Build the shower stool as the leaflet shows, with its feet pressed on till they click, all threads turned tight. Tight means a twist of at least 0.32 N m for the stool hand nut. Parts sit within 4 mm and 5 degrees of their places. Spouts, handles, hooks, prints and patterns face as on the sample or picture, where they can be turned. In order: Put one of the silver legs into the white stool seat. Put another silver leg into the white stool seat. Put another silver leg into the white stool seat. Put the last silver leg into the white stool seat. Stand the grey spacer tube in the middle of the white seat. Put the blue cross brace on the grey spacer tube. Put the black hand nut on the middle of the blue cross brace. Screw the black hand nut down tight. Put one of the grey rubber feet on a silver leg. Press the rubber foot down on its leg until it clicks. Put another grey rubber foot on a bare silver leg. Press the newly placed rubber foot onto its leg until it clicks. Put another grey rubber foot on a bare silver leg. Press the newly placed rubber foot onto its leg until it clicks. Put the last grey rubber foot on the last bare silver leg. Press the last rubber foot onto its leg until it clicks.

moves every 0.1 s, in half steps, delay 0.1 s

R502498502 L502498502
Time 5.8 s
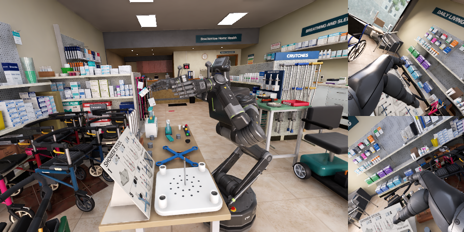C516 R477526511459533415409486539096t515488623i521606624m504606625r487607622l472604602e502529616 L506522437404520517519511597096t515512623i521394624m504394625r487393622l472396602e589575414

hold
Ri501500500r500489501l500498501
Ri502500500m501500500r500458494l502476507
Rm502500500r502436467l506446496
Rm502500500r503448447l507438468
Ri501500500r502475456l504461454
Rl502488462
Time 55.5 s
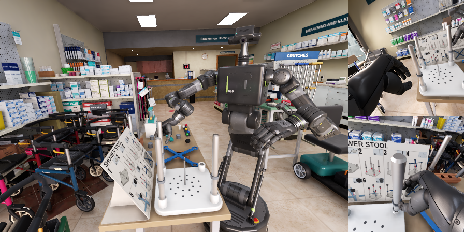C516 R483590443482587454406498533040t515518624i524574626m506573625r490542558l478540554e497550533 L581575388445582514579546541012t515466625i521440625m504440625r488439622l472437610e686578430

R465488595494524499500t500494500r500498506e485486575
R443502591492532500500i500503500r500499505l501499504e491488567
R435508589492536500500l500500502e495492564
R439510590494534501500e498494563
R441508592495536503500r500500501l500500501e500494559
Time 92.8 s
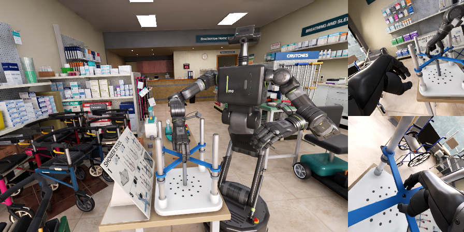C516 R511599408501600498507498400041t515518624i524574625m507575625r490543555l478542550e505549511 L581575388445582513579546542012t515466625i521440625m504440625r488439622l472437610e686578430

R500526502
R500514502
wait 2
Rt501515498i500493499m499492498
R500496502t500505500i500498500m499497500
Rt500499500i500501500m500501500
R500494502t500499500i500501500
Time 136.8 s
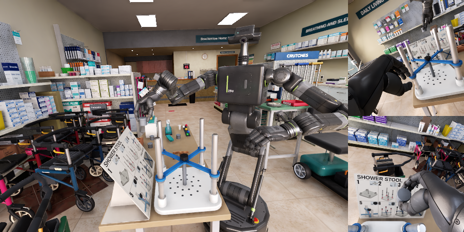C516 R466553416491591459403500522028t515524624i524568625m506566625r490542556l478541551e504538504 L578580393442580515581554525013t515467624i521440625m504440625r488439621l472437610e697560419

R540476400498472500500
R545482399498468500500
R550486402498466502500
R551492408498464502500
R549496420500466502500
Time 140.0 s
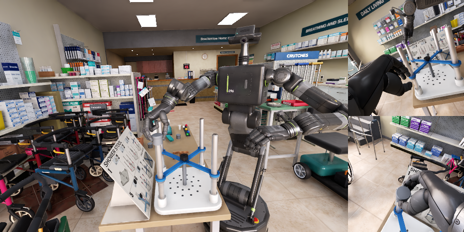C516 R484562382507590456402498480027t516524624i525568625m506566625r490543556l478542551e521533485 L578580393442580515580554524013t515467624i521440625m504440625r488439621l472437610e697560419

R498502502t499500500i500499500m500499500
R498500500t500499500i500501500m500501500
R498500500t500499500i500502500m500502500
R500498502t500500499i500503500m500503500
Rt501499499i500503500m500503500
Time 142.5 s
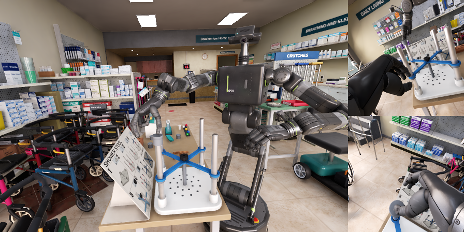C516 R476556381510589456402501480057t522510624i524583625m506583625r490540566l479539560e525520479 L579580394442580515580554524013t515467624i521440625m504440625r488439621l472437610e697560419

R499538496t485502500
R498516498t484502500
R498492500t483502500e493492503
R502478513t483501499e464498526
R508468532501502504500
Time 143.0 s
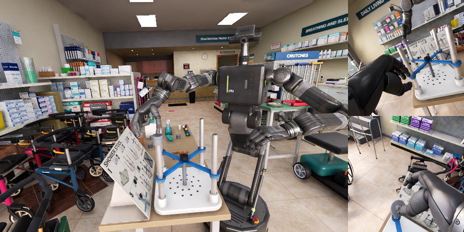C516 R477554380510590458402501480055t510513625i524583625m506583625r490540566l479539560e523518481 L578581393442580515581554524013t515467624i521440625m504440625r488439621l472437610e697560419

R515464548t503499500
R517462550500500500500t510498500
R497478565499500494500t510498500
R473498584497504483500t506499500
R450520600494508478500
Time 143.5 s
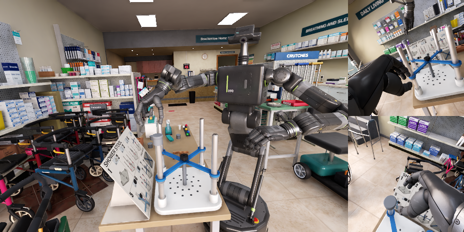C516 R478548392511590457402503481056t513511624i524583625m506583625r490540566l479539560e507523497 L578580393442580515581554524013t515467624i521440625m504440625r488439621l472437610e697560419

R441530602493508476500e442534595
R443538603492510478500e452536597
R447538602492512480500e461534594
R457540602493514482500
R461542604493518484500
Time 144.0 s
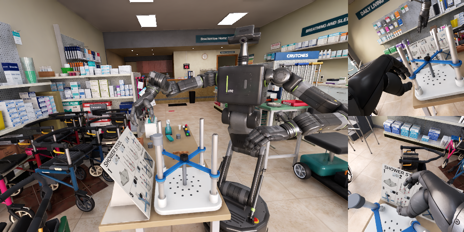C516 R464557417522584450403520490057t514511624i524583625m506583625r490540566l479539560e495533522 L578580393442580515581554524013t515467624i521440625m504440625r488439621l472437610e697560419

R469544604494522487500
R475546605494526491500
R485546605495530495500
R495550607496532497500
R503550607500534500500e506510595
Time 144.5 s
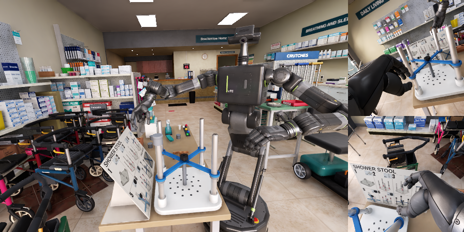C516 R458568444517579441405528511057t514511624i524583625m506583625r490540566l479539560e493541548 L578580393442580515581554524013t515467624i521440625m504440625r488439621l472437610e697560419

R508552604502536502500e509504587
R509552600503536505500e511502578
R506556601505536505500
R501556600507534504500
R499556598509530504500
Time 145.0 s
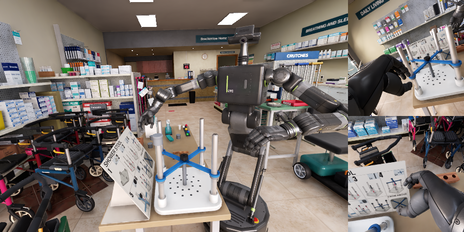C516 R458583470495580440412525541057t514511624i524583625m506583625r490540566l479539560e496541568 L578580393442580515581554524013t515467624i521440625m504440625r488439621l472437610e697560419

R497556597511528504500
R495556595513528505500
R493558596515528505500
R491560594515528505500
R490558594515526505500
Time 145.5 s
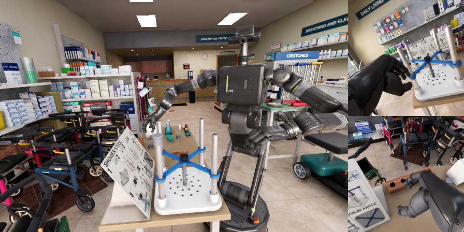C516 R456598496478585453425515564057t514511624i524583625m506583625r490540566l479539560e499541579 L578580393442580515581554524013t515467624i521440625m504440625r488439621l472437610e697560419

R488560591516526503500
R488562593518524502500e507496516
R486564591518524502500
R488566573514520503500
R494574552510514502500
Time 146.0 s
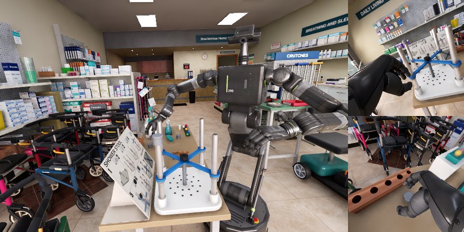C516 R452614520467590471440503580057t514511624i524583625m506583625r490540566l479539560e502541583 L578580393442580515581554524013t515467624i521440625m504440625r488439621l472437610e697560419

R496566530506508501500
R500548512
R500526502
hold
hold
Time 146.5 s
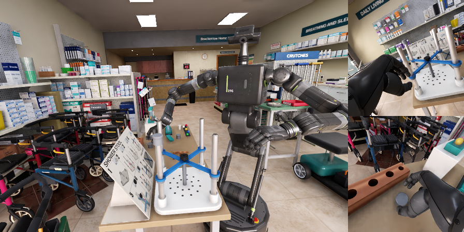C516 R451627526465590476444500583057t514511624i524583625m506583625r490540566l479539560e503547581 L578580393442580515581554524013t515467624i521440625m504440625r488439621l472437610e697560419

hold
hold
R500518498t501502500i500498500m500498500
R500536498t501505500i500495500m500495500
R502542498502500498500
R500530500t500505500i500495500m500495500
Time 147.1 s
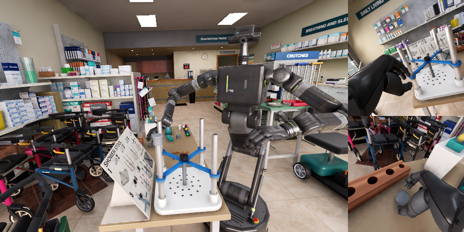C516 R451632526465591476444500583051t515514624i524580625m506580625r490540566l479539560e503550579 L578580393442580515581554524013t515467624i521440625m504440625r488439621l472437610e697560419

R502516498500500500500t500504500i500495500m500495500
R500504500t500504500i500495500m500495500
Rt500504500i500495500m500495500
Rt500504500i500495500m500495500
Rt500504500i500495500m500495500
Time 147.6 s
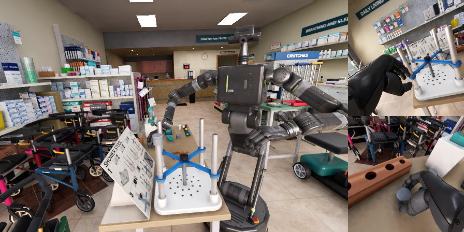C516 R451635526465591477444500583037t515520624i524572625m506572625r490540566l479539560e504551578 L578580393442580515581554524013t515467624i521440625m504440625r488439621l472437610e697560419

Rt500504500i500495500m500495500
Rt500499500i499500500m500495500
Rt500504499i499498499m500499499
Rt501512497i499494498m500496498r500501498l500500498
Rt501520496i499491498m500494497r500500497
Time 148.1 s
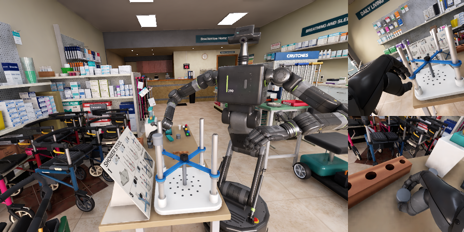C516 R451635526465591477444500583033t515521624i523569625m506568625r490540566l479539560e504551578 L578580393442580515581554524013t515467624i521440625m504440625r488439621l472437610e697560419

Rt501518496l501500497
Ri499491498m500492497r500500497
R502494500t502516496i499489497m499491497r500500497l501501497
R500472500
R500444498t502517496i499490498r500500497l500500498e489466514
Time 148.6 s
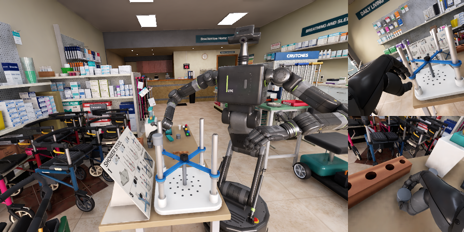C516 R451635526465591477444500583029t515524624i523568625m506567625r491540561l479539556e504550579 L578580393442580515581554524013t515467624i521440625m504440625r488439621l472437610e697560419

R509422487500494500500t502518496l500500498
R522414474500486500500i499490498r499500497l500500498
R536422450500476500500t502518495l500501498
R548434432500468500500
R555444419500462500500r500501499l500501499
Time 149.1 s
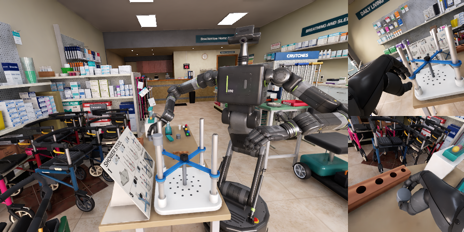C516 R457616518468591473435500576028t515524624i524568625m506567625r490540558l479540553e501542582 L578580393442580515581554524013t515467624i521440625m504440625r488439621l472437610e697560419

R557446418500460500500
R558448416500462500500
R557448418500464500500i499489497r500501499l500501499e489504473
R558448414500464500500e486504467
R558448416498466500500
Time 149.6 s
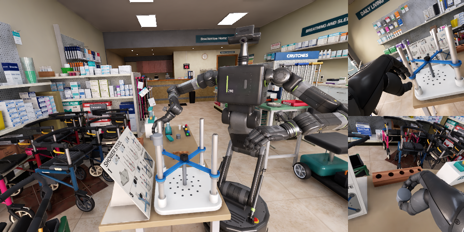C516 R472602497479591464413499550028t515525624i524568625m506567625r490541557l478541552e499543577 L578580393442580515581554524013t515467624i521440625m504440625r488439621l472437610e697560419

R558448416498468498500i498489497r500502499
R558448416500468498500
R556448415500470500500
R554448415500472500500
R554448415500474500500e489508424
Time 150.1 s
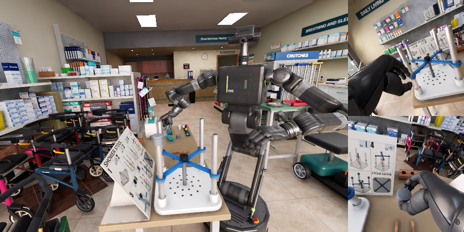C516 R487589475490591460403500524028t515525624i524568625m506567625r490543556l478542551e497547563 L578580393442580515581554524013t515467624i521440625m504440625r488439621l472437610e697560419

R556448413500476500500e490504418
R556450413498478500500e495504411
R554450413498480500500e500504408
R554452413500480500500e504502407
R554452413500478500500e508492408
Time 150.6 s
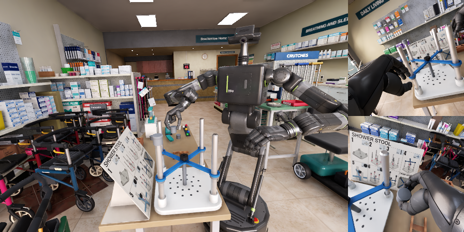C516 R501576452498591458400500504028t515525624i524568625m506567625r490543556l478542551e496548539 L578580393442580515581554524013t515467624i521440625m504440625r488439621l472437610e697560419

R552452411498476500500e512486411
R550454410498474500500e513482415
R550456410498474500500
R551458408500472500500
R549458408500470500500
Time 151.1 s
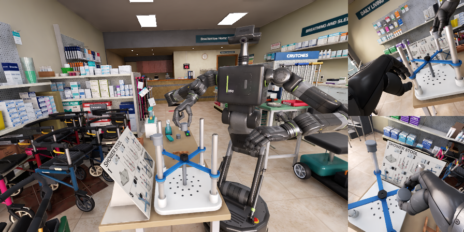C516 R515565428508591459402500482028t515525624i524568625m506567625r490543556l478542551e500544517 L578581393442580515581554524013t515467624i521440625m504440625r488439621l472437610e697560419

R549458406498470500500e527470426
R549458408498468500500e528468430
R549460408498468500500e532468433
R547462405498466500500e538468432
R547462407498466500500e541466435
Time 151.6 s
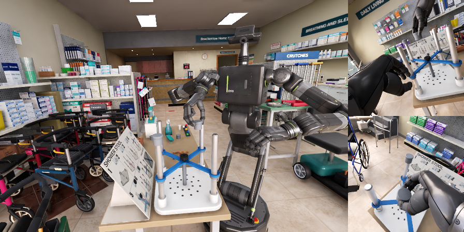C516 R529555404519591463411500455028t515525624i524568625m506567625r490543556l478542551e508536498 L578581393442580515581554524013t515467624i521440625m504440625r488439621l472437610e697560419

R544468413498468500500e542468441
R538474424498470500500
R525492448498480500500
R511510474498490500500
R502514492498496500500
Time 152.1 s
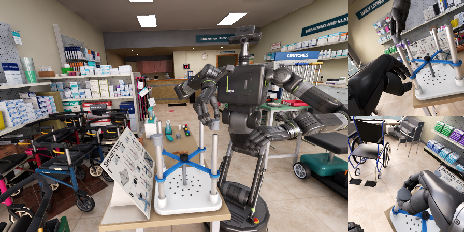C516 R539550384528591469424501435028t515525624i524568625m506567625r490543556l478542551e517531487 L578581393442580515581554524013t515467624i521440625m504440625r488439621l472437610e697560419

hold
hold
hold
Rm501493498
hold
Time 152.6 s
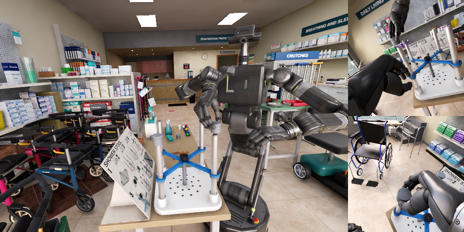C516 R539552384528591469425500434028t515525624i524568625m506567625r490543556l478542551e517532487 L578580393442580515581554524013t515467624i521440625m504440625r488439621l472437610e697560419

R501498506
hold
hold
hold
R497508505
R496518507
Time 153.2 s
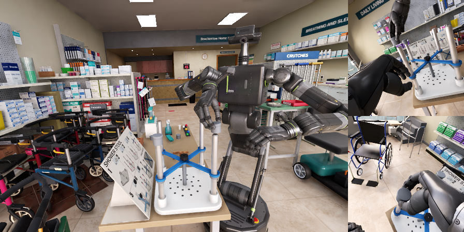C516 R539552384528591468425500434028t515525624i524568625m507567625r490543556l478542551e517532488 L578580393442580515581554524013t515467624i521440625m504440625r488439621l472437610e697560419

R496522507
R499518506
R499520504
R500522502
R500524502
